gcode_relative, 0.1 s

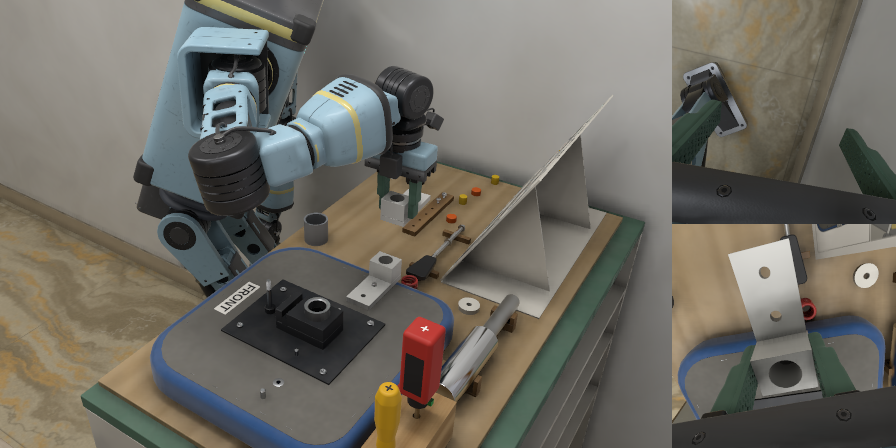R 345 -392 1029, 1 1 -100, 89 -46 0, 45. L -24 279 340, -4 9 -100, 50 87 6, 110. Base. Camera 313 -1421 1648, -6 84 -54, 100 7 0

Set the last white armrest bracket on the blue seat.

T1 G91 G1 X-11.5 Y-20.6 Z-0.5 A0.0 B0.0 C0.0 S34.6
